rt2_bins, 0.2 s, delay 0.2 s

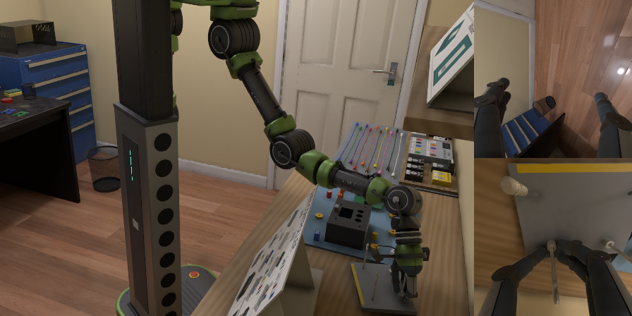R 144 -874 884, 12 -2 -99, 60 79 6, 15, tips 0 -18 146, 12 16 147, -12 13 146. L 217 647 766, 54 41 -74, -62 -40 -67, 126, tips 0 75 145, 12 -74 147, -12 -74 147. Base. Camera -723 -1295 1620, 56 72 -41, 80 -60 3

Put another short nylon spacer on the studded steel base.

0 128 128 133 128 128 128 220 128 128 128 128 128 128 128 128 128 128 128 128 128 128 128 0 128 128 128 128 128 128 128 128 128 128 128 128
